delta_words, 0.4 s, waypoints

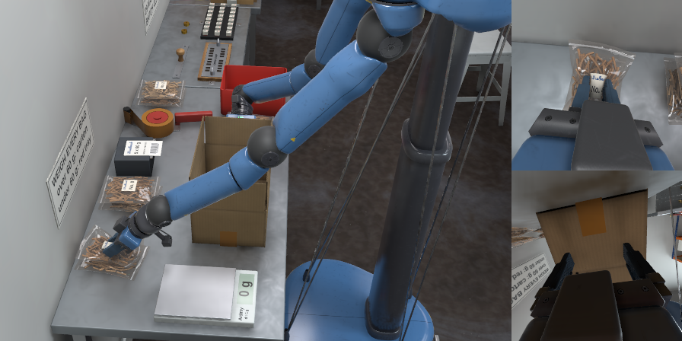R -27 1216 1550, -5 24 -97, 100 1 -5, 94. L -358 1253 1164, -66 74 13, 19 -1 98, 27. Base. Camera 2112, 1 64 77, 100 -2 0

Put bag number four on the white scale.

R right 0 tipaway 0 L right 16 up 84 near 2 tipright 1 close 1 B500500500
